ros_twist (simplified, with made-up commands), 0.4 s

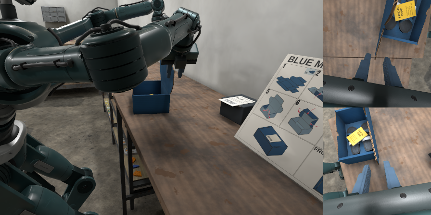R 502 -151 181, 17 59 -79, 97 -25 2, 29. L 588 191 217, -2 -20 -98, -97 25 -4, 27. Base. Camera 181 -793 339, 37 85 -37, 92 -39 2

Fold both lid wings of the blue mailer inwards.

right_twist: {linear: {x: 0.020, y: 0.054, z: -0.067}, angular: {x: 0.00, y: 0.02, z: 0.02}}
right_gripper: {position: 0.000}
left_twist: {linear: {x: -0.006, y: -0.021, z: -0.084}, angular: {x: 0.00, y: 0.01, z: -0.02}}
left_gripper: {position: 0.000}
cmd_vel: {linear: {x: 0.000, y: 0.000}, angular: {z: 0.000}}
